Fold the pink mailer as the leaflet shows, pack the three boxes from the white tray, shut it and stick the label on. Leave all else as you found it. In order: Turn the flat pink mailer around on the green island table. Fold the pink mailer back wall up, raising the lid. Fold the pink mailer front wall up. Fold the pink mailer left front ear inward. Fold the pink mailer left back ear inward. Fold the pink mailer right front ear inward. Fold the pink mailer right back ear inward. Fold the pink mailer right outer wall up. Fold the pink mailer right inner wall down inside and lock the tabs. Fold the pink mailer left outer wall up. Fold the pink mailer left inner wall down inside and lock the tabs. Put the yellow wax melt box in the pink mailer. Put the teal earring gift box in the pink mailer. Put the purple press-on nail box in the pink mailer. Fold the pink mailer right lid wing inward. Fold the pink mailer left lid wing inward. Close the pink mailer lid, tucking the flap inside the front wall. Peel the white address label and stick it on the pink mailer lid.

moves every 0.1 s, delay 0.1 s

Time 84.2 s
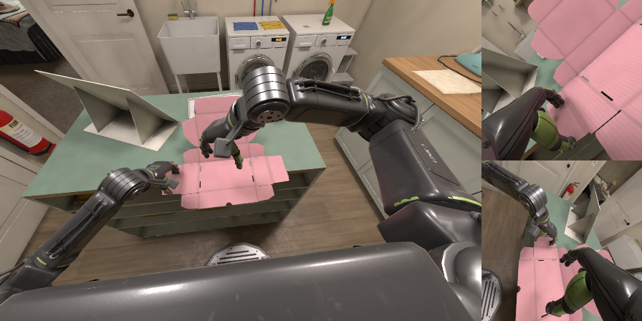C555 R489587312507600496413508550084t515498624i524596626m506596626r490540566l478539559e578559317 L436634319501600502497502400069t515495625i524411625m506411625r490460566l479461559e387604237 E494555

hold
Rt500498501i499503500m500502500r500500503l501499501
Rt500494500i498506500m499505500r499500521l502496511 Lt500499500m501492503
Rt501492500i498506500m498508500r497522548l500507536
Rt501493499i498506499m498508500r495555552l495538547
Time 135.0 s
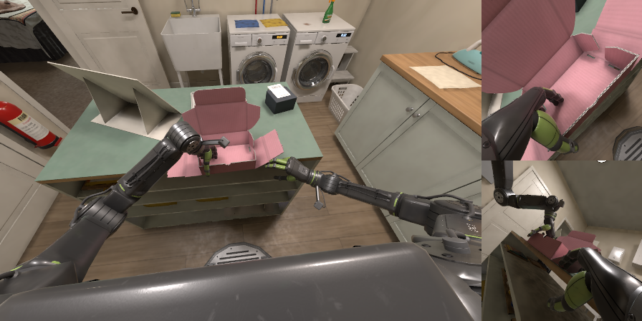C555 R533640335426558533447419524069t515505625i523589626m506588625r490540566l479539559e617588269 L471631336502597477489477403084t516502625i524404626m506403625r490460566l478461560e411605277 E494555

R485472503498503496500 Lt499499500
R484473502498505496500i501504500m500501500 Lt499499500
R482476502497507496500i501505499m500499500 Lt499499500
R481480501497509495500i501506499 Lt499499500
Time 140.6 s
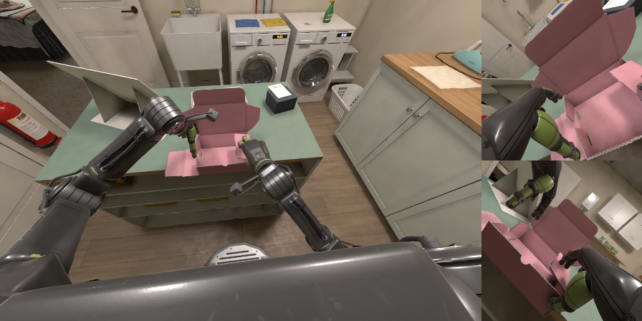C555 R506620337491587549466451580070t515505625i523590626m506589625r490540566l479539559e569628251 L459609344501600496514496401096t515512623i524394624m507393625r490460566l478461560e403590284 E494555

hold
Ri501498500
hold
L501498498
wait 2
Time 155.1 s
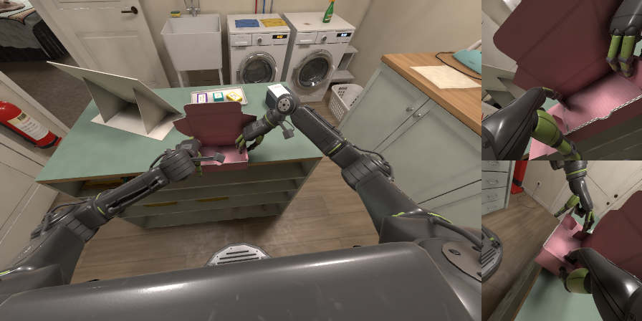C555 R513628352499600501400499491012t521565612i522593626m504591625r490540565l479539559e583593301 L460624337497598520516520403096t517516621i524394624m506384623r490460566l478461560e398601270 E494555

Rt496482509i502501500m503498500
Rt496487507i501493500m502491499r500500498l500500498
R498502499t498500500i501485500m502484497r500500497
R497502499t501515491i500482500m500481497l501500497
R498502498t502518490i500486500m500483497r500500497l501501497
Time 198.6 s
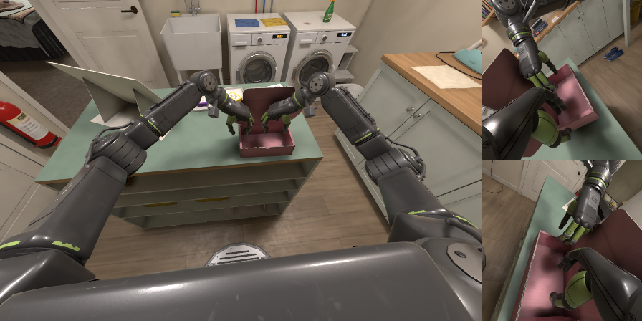C555 R535615365502600499404502528049t515515625i524579625m506579625r490540566l478539559e593585299 L500614362500600500401500486035t515478624i523429625m506428626r490459565l479461559e430574303 E494555

hold
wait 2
R499498498 L499499498
R499497498 L498498496
hold
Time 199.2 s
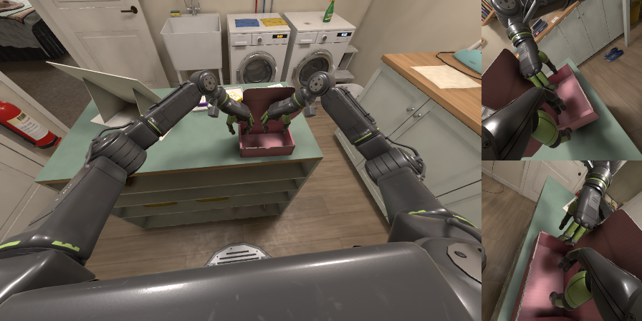C555 R535615365502600499404502528049t515515625i524579625m506579625r490540566l478539559e593585299 L500614362500600500401500485035t515478624i523429625m506428626r490460566l479461559e429574303 E494555

R499498498
hold
hold
R500495493 L496494494501498499500t500507500i500493500m501493500e490498498
R501490485 L490488488501495497500t500519500i500481500m501481500
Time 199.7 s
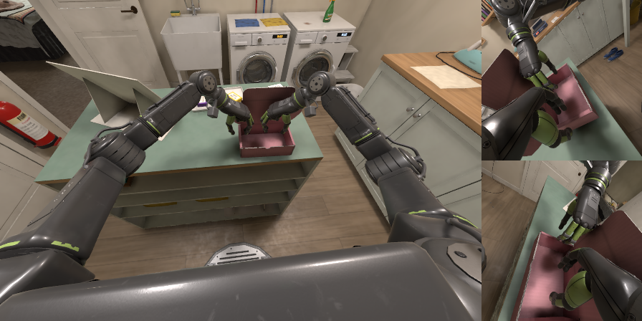C555 R535614365502600499404502528049t515515625i524579625m506579625r490540566l478539559e594585299 L499613362500600500401500485035t515478624i523428625m506428626r490460566l479461559e427574302 E494555

R502482476 L482480481502491496500t500520500i500480500m500480500
R503474469 L476474475503488495500
R503470467 L473469473504487493500
R503470469e517488492 L471466474504487493500
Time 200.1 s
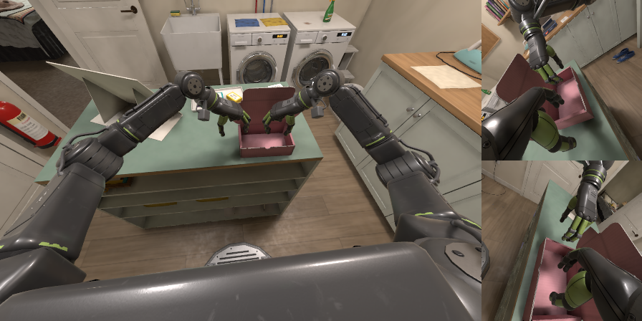C555 R537606354502600500404502528049t515515625i524579625m506579625r490540566l478539559e602583294 L492604354506600505405507471075t515498624i523408625m506408626r490460566l479461559e409575295 E494555

R502476476 L471466476504486493500
R501484484 L471466477504486493500
R500492492 L472466478504486493500
R500496498 L472465478504486493500
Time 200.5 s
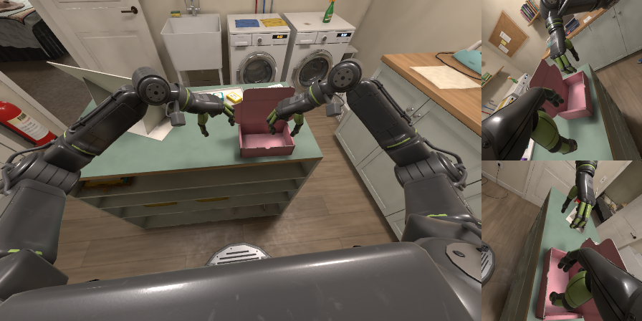C555 R537597345502600500404502528049t515515625i524579625m506579625r490540566l478539559e606580292 L479590344515598514414520452077t515499624i523408625m506407626r490460566l479461559e392573284 E494555

L471465477503486493500
L471465477503486494500
L472466477504486494500
L472466477504486493500
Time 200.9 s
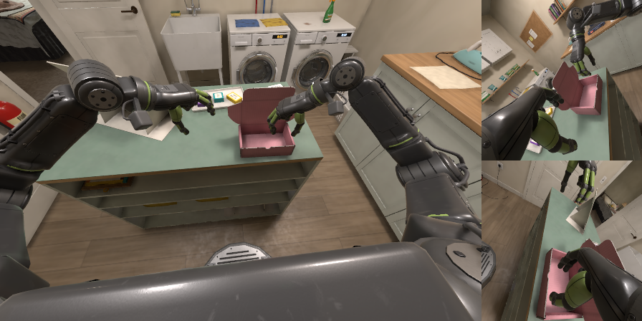C555 R538597345502600499404502528049t515515625i524579625m506579625r490540566l478539559e606579292 L467575335520595524429531437077t515499624i523408625m506407626r490460566l479461559e380568271 E494555

L473467478504487493500
L476470480503488494500
L482477485502491496500
L488484490502494498500
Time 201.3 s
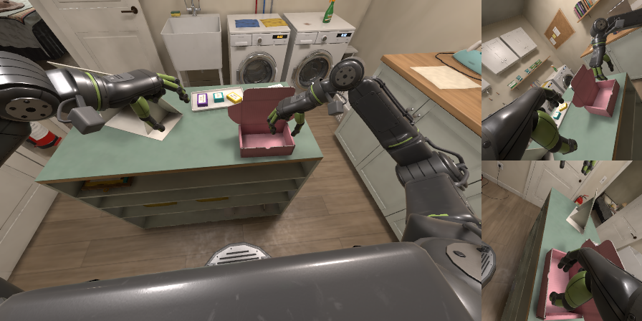C555 R538597346502600499404502528049t515515625i524579625m506579625r490540566l478539559e606579293 L456561327524591533446541426077t515499624i523408625m506407626r490460566l479461559e372562259 E494555

L494492495501497499500
hold
hold
hold
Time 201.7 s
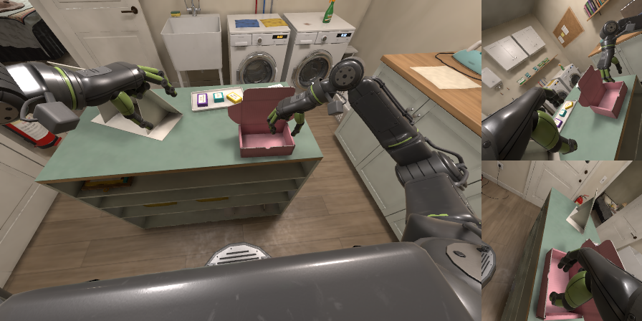C555 R538597346502600499404502528049t515515625i524579625m506579625r490540566l478539559e606579293 L454559326524590535450543425077t515499624i523408625m506407626r490460566l479461559e371561257 E494555

hold
R501499498 L501499498
Le500496500
R501499499 L501499499
hold
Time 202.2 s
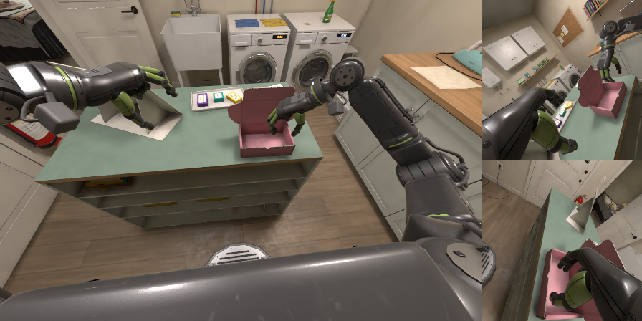C555 R538597345502600499404502528049t515515625i524579625m506579625r490540566l478539559e606579293 L454559326524591535449542425077t515499624i523408625m506407626r490460566l479461559e371560257 E494555

hold
hold
B500500497
B501501490
B503502478
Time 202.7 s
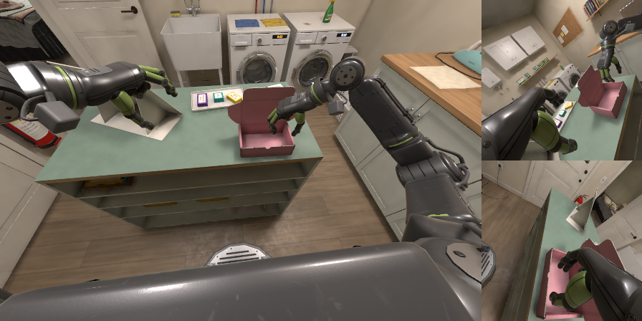C555 R538597346502600499404502528049t515515625i524579625m506579625r490540566l478539559e607579292 L454558326524590535449543425077t515499624i523408625m506407626r490460566l479461559e371560257 E494555

B504503466
B506504456
B507505447
B508506439
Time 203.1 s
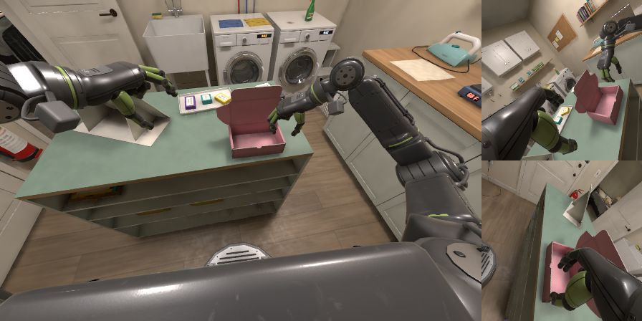C555 R538597346502600499404502528049t515515625i524579625m506579625r490540566l478539559e606579293 L454559326524590535449543425077t515499624i523408625m506407626r490460566l479461559e371560257 E494555

B508506432
B509506428
B510506424
B510507423
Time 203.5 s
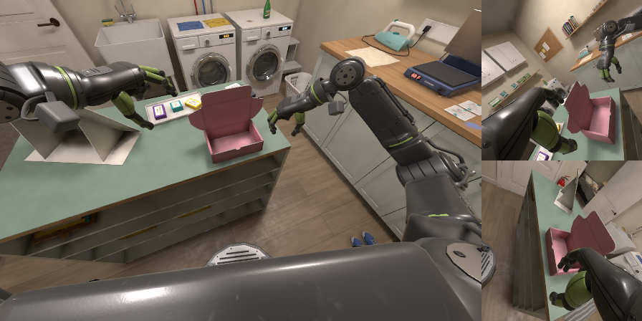C555 R538597346502600499404502528049t515515625i524579625m506579625r490540566l478539559e606579293 L454558326524590535449543425077t515499624i523408625m506407626r490460566l479461559e371560257 E494555

B510507423
B510506425
B509506429
B508506435
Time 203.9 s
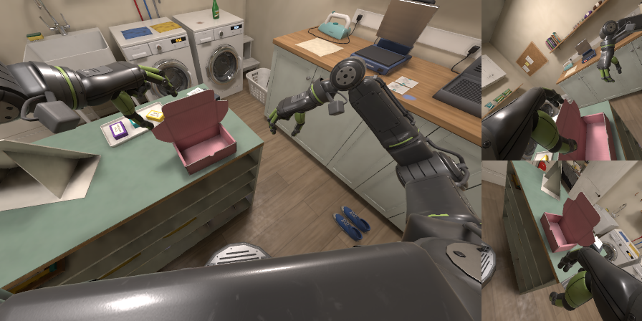C555 R538597346502600499404502528049t515515625i524579625m506579625r490540566l478539559e608579290 L454559326524590535449543425077t515499624i523408625m506407626r490460566l479461559e372560260 E494555

B507505441
B507504449
B505504459
B504503470
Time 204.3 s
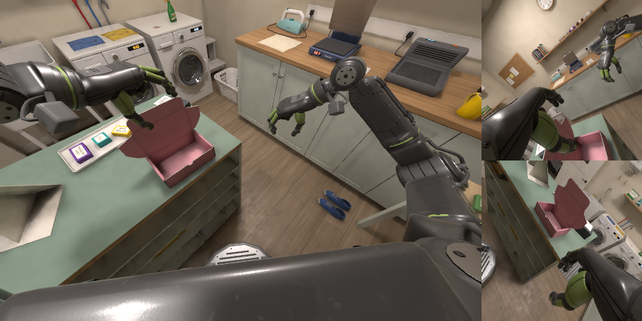C555 R538597345502600499404502528050t515515625i524579625m506579625r490540566l478539559e606579292 L454558326524591535449543425077t515499624i523408625m506407626r490460566l479461559e371560256 E494555

B502502482
B501500493
hold
hold
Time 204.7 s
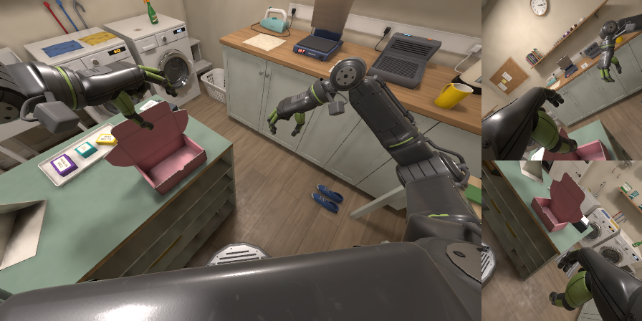C555 R538597345502600499404502528050t515515625i524579625m506579625r490540566l478539559e607579292 L454559325524590535449543425077t515499624i523408625m506407626r490460566l479461559e371560256 E494555

hold
hold
E502499
E517495
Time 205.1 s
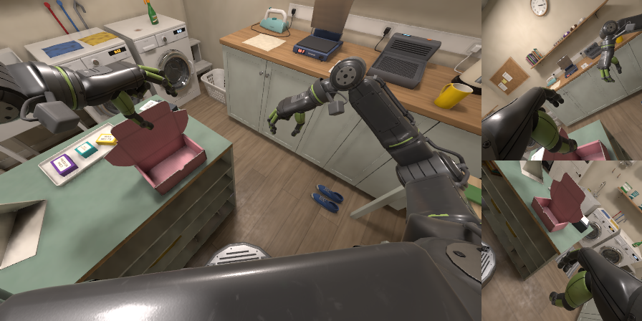C555 R538597345502600499404502528050t515515625i524579625m506579625r490540566l478539559e606579292 L454559326524590535449543425077t515499624i523408625m506407626r490460566l479461559e371560257 E494555

E546488
E581480
E608473
E621470
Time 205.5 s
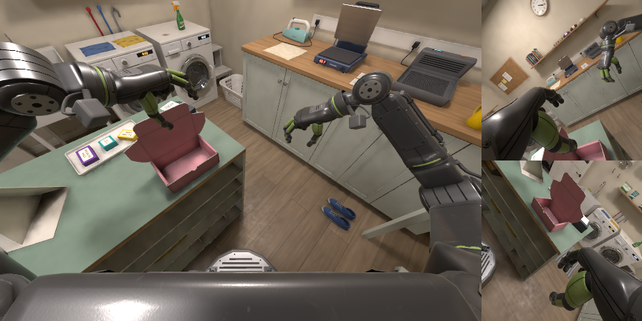C551 R568598329502600499416502554050t515515625i524579625m506579625r490540566l478539559e619581260 L482560334533590527431543442077t515499624i523408625m506407626r490460566l479461559e383561290 E510551

E616471
E595476
E560485
hold
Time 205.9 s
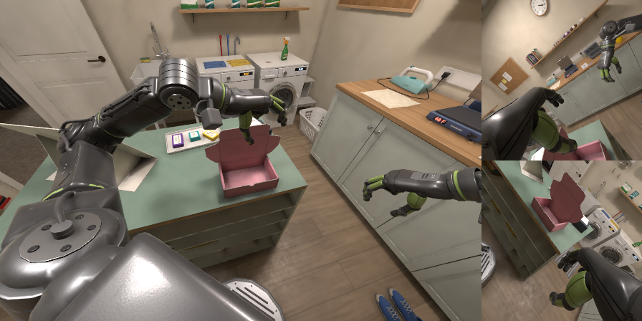C545 R603600292501600498444502583050t515515625i524579625m506579625r490540566l478539559e621583208 L525562331541590512413543475077t515499624i523408625m506407626r490460566l479461559e417564331 E533545

hold
hold
hold
hold
